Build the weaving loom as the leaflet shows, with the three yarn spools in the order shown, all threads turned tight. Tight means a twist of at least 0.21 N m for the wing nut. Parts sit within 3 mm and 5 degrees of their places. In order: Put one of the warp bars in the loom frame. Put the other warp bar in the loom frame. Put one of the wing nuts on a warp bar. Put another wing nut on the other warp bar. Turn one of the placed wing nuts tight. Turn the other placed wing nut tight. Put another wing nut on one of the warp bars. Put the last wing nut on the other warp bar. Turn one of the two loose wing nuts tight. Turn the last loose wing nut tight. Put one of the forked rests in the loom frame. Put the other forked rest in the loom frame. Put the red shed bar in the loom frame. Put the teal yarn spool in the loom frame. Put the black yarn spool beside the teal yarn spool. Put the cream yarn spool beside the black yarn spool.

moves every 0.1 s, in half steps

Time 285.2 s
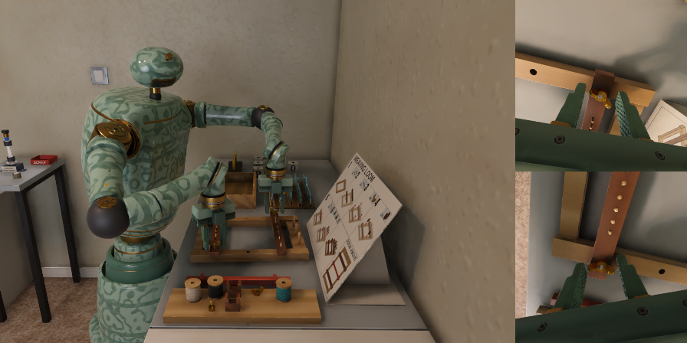C519 R472640489501600500586500550041e420594439 L515639546500600500600500508041e505572618

R498500501502394499460 L500498500499394498460
R498500501499476498500e498508504 L500498500500478500500
R500498500498568501500 L498498501500568500500
R499498498498614501500 L499500503500612500500
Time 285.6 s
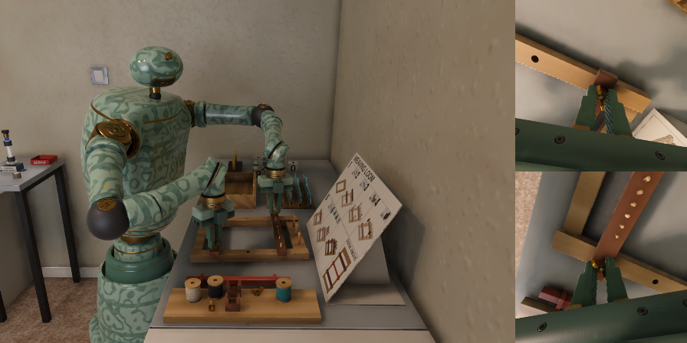C519 R471640489501600500575499566013e420595439 L515639546500600500596500527013e505570617

R499500498500622500500 L499500503501622502500
R497500499500624500500 L501500502501624502500
R497500499498624501500 L501500502500624500500
R497500499498624501500e502488496 L501500502500624500500
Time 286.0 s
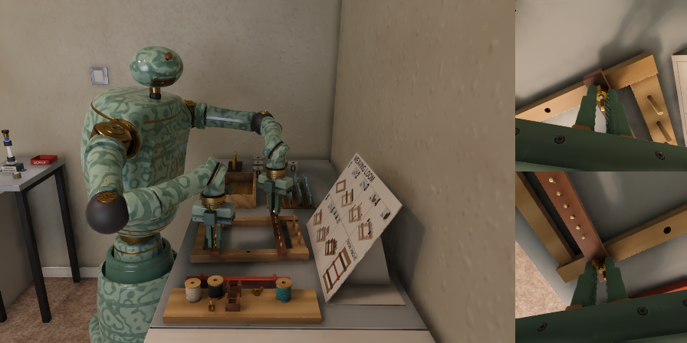C519 R472640489501600500596499472013e420591438 L515639546500600500574500433013e505577618

R497500499499624503500 L501500502500624500500
R496500498499622503500 L499500503500622500500
R496500498499624503500 L499500503500622500500
R496500498499624503500 L499500503501622502500
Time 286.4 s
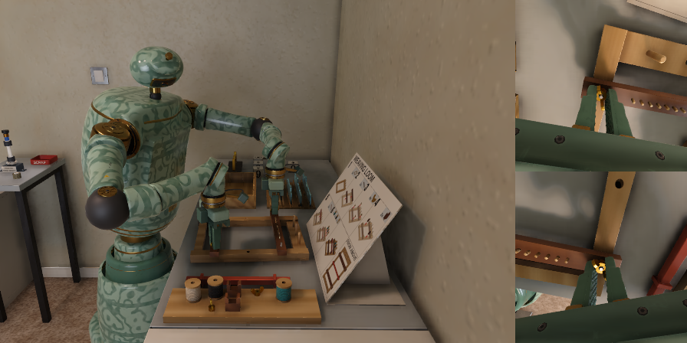C519 R472640489501600500538500408013e421588438 L515639546500600500494500400013e504584619

R496500498501622502500 L500500500503622501500
R496500498501622502500 L500500500502622499500
R496500501499606503528 L499500503500606500528
R496500501499524503500 L499500503500522500500
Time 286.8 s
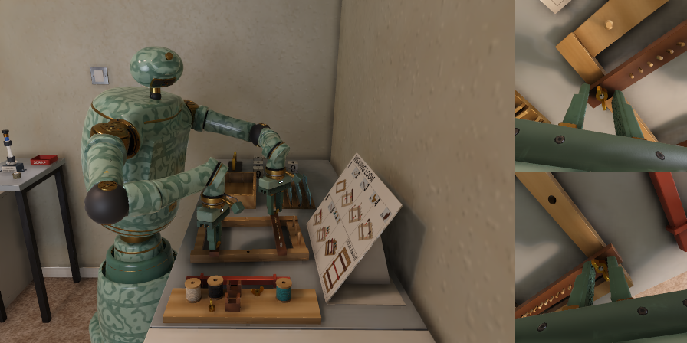C519 R472641489501600500466500406019e421584437 L515639547500600500428500431031e503589618

R497498499500434500500 L498500501500432500500
R499498498502388499500 L499498498499388498500
R500498500500378500500 L500498500499378498500
R500500500500378500500e501522504 L500498500500378500500
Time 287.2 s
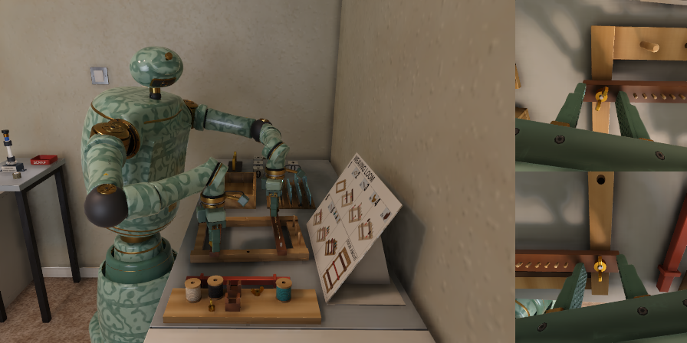C519 R472640489500600500541500409041e420586437 L515640546500600500497500400041e504585619

R499500503500378500500 L498498501500378500500
R498500501500378500500 L497498499500378500500
R498498501499378498500 L500498500500378500500
R500498500499380498500 L500498500500380500500
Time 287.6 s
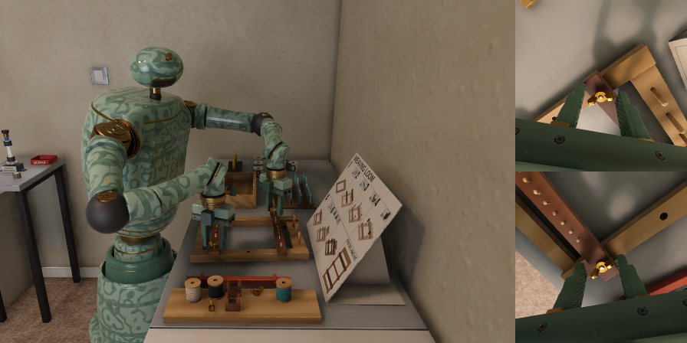C519 R471640489501600500597499475041e420590438 L515640546500600500576500435041e505579618

R500498500500380500500 L498498501500380500500
R500498500500378500500 L498498501500378500500
R498500501500378500500 L498498501500380500500e499462496
R498500501500378500500e494526506 L500498500500378500500
